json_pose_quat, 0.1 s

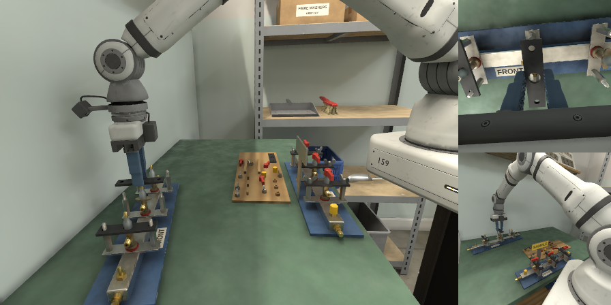R 713 -118 123, 0 0 -100, -14 -99 0, 23. Base. Camera 643 373 320, -23 -92 -31, -97 25 -3
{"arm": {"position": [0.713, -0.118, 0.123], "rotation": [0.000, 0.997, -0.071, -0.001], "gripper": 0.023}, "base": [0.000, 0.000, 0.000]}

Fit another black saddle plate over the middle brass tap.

{"arm": {"position": [0.713, -0.118, 0.117], "rotation": [0.000, 0.997, -0.073, -0.001], "gripper": 0.000}}
